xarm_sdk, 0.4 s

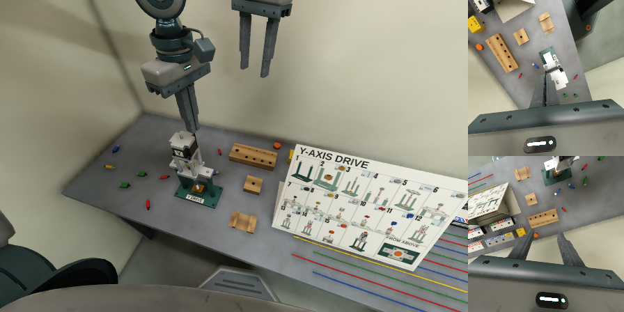R 624 31 1188, -1 0 -100, 57 82 0, 60. L 455 168 1106, 0 0 -100, -90 43 0, 3. Base. Head 9 50. Camera 131 12 1398, 63 10 -77, 15 -99 0
right.set_servo_cartesian([624.4, 31.2, 1187.5, 180.0, -0.5, 145.2])
right.set_gripper_position(399)
left.set_servo_cartesian([454.7, 168.4, 1105.8, 179.9, -0.1, -115.6])
left.set_gripper_position(20)
base.move(0.0, 0.0, 0.0)
head.move(8.7, 50.0)

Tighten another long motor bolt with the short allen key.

right.set_servo_cartesian([624.7, 31.6, 1187.4, 180.0, -0.4, 145.2])
left.set_servo_cartesian([454.4, 168.6, 1099.7, 179.9, -0.2, -113.1])
left.set_gripper_position(3)
head.move(8.7, 49.8)
